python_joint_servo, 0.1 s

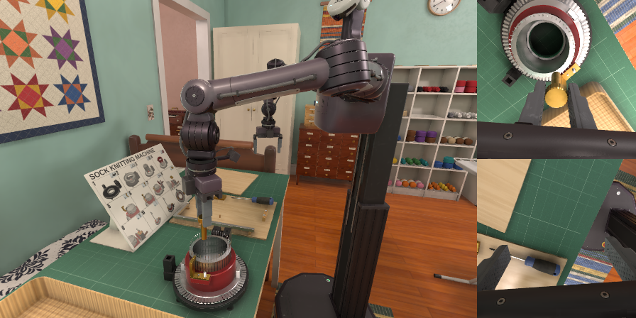R joints 110 49 -124 135 -67 -4 -109, 324 -180 217, 0 1 -100, -98 -17 0, 110. L joints 103 59 -118 69 -77 12 132, 525 477 238, 1 0 -100, -54 84 -1, 25. Torso joints 905. Base. Camera 422 987 560, 4 -95 -32, -100 -4 0
right.servo_j([1.918, 0.863, -2.166, 2.355, -1.176, -0.067, -1.906])
right.gripper.move(0.110)
left.servo_j([1.800, 1.036, -2.052, 1.203, -1.338, 0.211, 2.310])
left.gripper.move(0.025)
torso.move(0.905)
base.move(0.000, 0.000, 0.000)

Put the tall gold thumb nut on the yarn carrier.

right.servo_j([1.919, 0.865, -2.166, 2.355, -1.177, -0.065, -1.907])
left.servo_j([1.779, 1.029, -2.066, 1.082, -1.334, 0.240, 2.369])
left.gripper.move(0.000)
base.move(0.000, 0.000, 0.001)
